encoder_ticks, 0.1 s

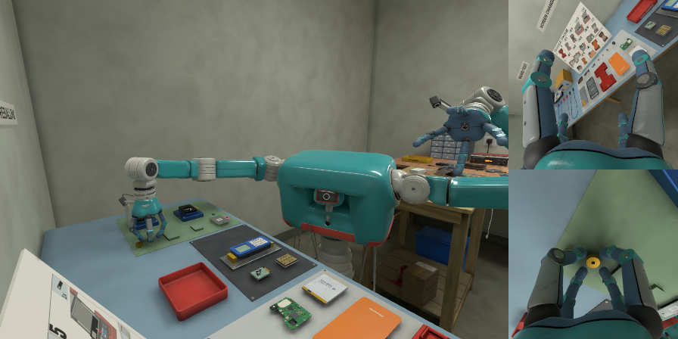R joints 94 52 -61 47 85 -102 -138, 637 -374 21, -1 -1 -100, -89 45 1, 31, tips 0 -22 123, 21 0 123, 0 22 123, -22 0 123. L joints 23 93 64 132 -78 90 -53, 334 353 309, 89 -23 -38, -29 -95 -9, 126, tips 0 73 123, 73 0 123, 0 -73 123, -73 0 123. Torso joints 217. Base. Camera 1026 318 370, -79 -58 -20, -59 81 -2
3120,2645,1355,2588,3019,884,476,31,0,-22,123,21,0,123,0,22,123,-22,0,123,2306,3104,2778,3550,1160,3070,1440,126,0,73,123,73,0,123,0,-73,123,-73,0,123,217,0,0,2048

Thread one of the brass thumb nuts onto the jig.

3112,2648,1357,2596,3019,889,479,31,0,-23,124,22,0,123,0,22,123,-22,0,123,2306,3105,2778,3550,1160,3070,1440,126,0,73,123,73,0,123,0,-73,123,-73,0,123,217,0,0,2048
